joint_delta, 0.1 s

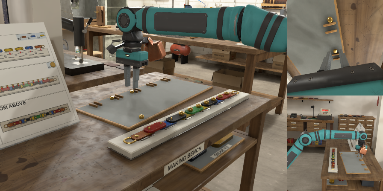R joints 12 32 59 0 88 91, 947 -181 45, 0 0 -100, 97 -22 0, 25. Camera 512 704 333, 38 -87 -32, -91 -41 2

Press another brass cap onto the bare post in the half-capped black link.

R501500518500483499500
